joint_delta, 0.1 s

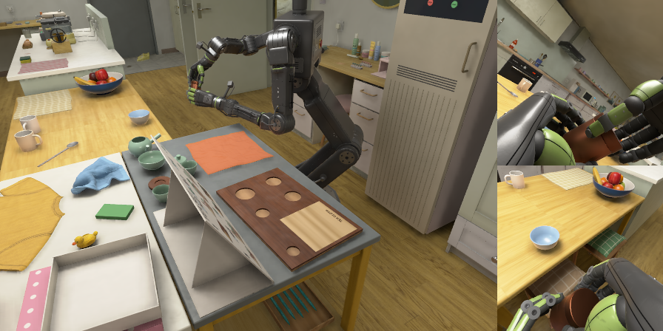R joints 68 3 -75 92 32 -88 108, 502 129 928, 5 43 -90, 94 -32 -10, 43, tips 15 16 124, 21 74 125, 4 76 125, -13 69 121, -28 70 109. L joints -9 15 -18 108 80 19 0, 498 142 901, 78 -62 -4, -59 -72 -37, 45, tips 15 -15 124, 21 -75 125, 4 -75 125, -12 -70 121, -28 -71 109. Torso joints 405. Base. Camera -316 1560 1444, 31 -80 -52, -94 -34 -3

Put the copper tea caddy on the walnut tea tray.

R501500501498501501498485t500512498i500493499m500493498r500500500l500500500 L501500499499499501501485t500485497i500509498m500505499r500501500l500500500 B454535516
